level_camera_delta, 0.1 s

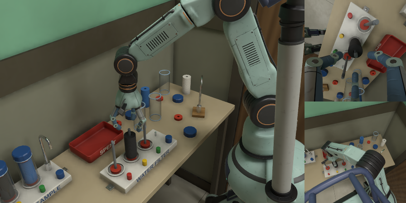R -94 620 818, -1 100 2, -76 -2 65, 66, tips 0 -41 146, 36 21 147, -35 20 147. Base. Camera 1619, -1 54 84, 100 2 0

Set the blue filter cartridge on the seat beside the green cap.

R505476541500503499501t500500500i500500500m500500500 B500500500
